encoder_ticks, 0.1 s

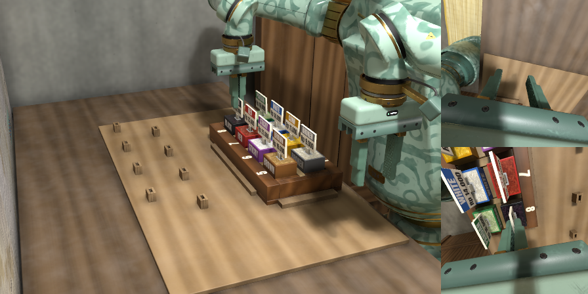R joints 118 51 -92 129 -115 113 -48, 418 -206 118, 0 0 -100, 100 -2 0, 3. L joints 122 69 -88 133 149 -122 16, 393 265 159, 0 1 -100, 100 -2 0, 45. Torso joints 209. Base. Camera 865 855 541, -32 -85 -42, -93 36 -1
3385,2632,1005,3513,735,3331,1500,3,3442,2836,1042,3558,3747,657,2232,45,209,0,0,2048

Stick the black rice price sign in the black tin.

3384,2633,1005,3515,735,3330,1500,17,3442,2836,1042,3558,3747,657,2232,45,209,0,0,2048
